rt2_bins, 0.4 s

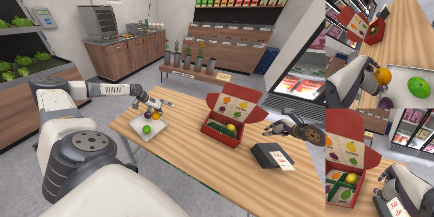R 714 -105 168, 4 36 -93, 100 -6 2, 14, tips 15 27 124, 15 67 125, 7 44 74, -10 40 66, -21 39 59. L 455 437 108, 9 4 -99, -66 75 -3, 36, tips 15 -11 124, 15 -80 126, 6 -45 63, -10 -42 56, -22 -42 51. Base. Head 43 42. Camera 111 57 629, 54 50 -67, 68 -73 0

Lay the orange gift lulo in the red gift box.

0 128 128 128 128 128 128 219 128 128 128 128 128 128 128 128 128 128 128 128 128 128 128 176 73 136 132 118 127 199 128 128 128 128 128 128 128 128 128 128 128 128 128 128 128 128 128 128 128 128
